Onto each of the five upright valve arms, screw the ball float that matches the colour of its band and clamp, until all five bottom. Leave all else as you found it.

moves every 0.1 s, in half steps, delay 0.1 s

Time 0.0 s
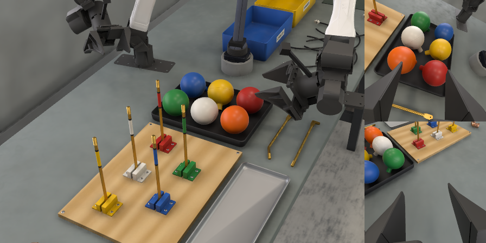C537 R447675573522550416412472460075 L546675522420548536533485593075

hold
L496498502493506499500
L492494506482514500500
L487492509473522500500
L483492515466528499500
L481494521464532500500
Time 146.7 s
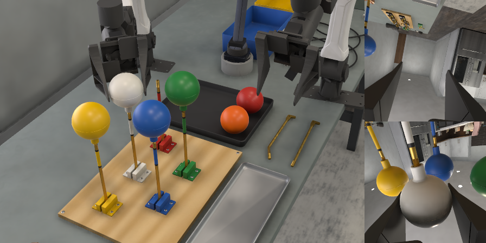C537 R469641473524492403597500524075 L544643458451539422586505449075

R461492477496516502500
hold
hold
R490494498498504501500
R518496518500492500500
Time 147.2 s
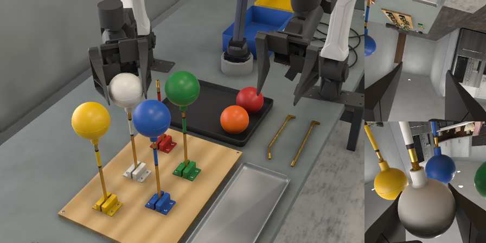C537 R469641471524492403597500524075 L544643458451539422586505449075

R532498551500482500500
R530500581500480500500
R508500570500490500500
R492498533500502500500
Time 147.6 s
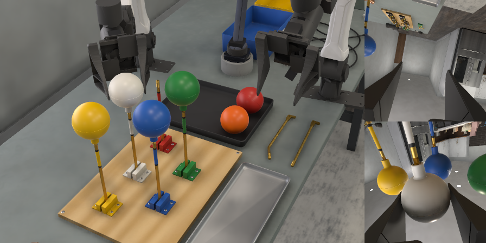C537 R469641478527492404596500528075 L544643458451539422586505449075

R472494476498514501500
R456492435496524502500
R465490412
R475492419496516502500
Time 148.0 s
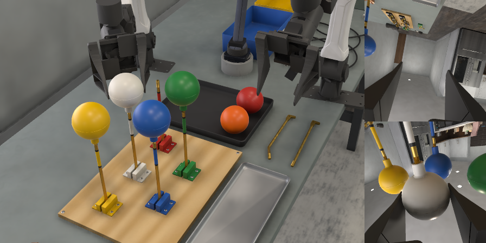C537 R468641475525493403597500525075 L544643458451539422586505448075

R495494469498504501500
R516498519499494498500
R531502561499484498500
R531504588502482499500
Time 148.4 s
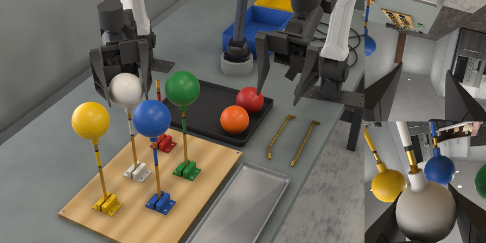C537 R471641471527492404596500527075 L544643458451539422586505449075

R507502572502490499500
R492500533500502500500
R473496478498514501500
R457494437496524502500
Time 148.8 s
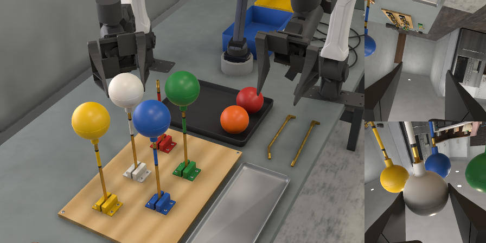C537 R469642479526492404597500526075 L544643458451539422586505449075

R465490417
R477490424496516502500
R495494473498504501500
R517500521500492500500
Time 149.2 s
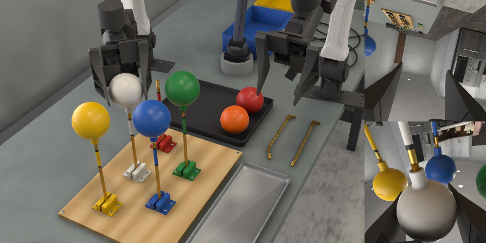C537 R469641470524492403597500524075 L544643458451539422586505449075

R530504563502482499500
R528504591502480499500
R509502576502490499500
R490500538502502499500
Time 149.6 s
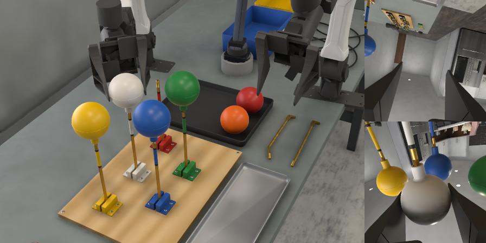C537 R470641477527491404596501527075 L544643458451539422586505449075

R470498486501514502500
R456496448501522502500
R462494434498522501500
R466492437496520502500
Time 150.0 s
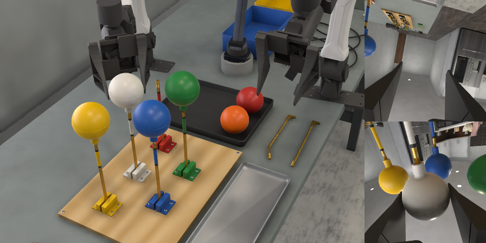C537 R468642476525493403597501525075 L544643458451539422586505449075

R464494455496518502500
hold
hold
R459500485
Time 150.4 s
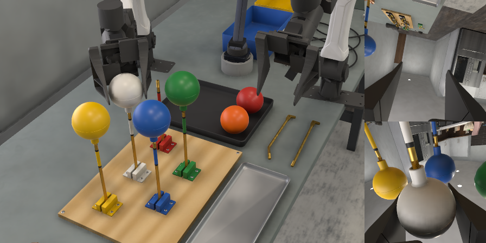C537 R469641471524492403597501524075 L544643458451539422586505449075

R467500488498516501500
R500498500500502500500
R533498517500486500500
R540500540500482500500
R526502565500486500500
R506502596502490499500
R494498617503494501500
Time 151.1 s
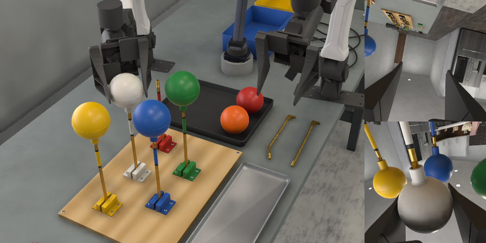C537 R470641475527491404596502527075 L544643458451539422586505449075

R502498624505492506500
R520496620506488513500
R545486594505480518500
R568488578509472522500
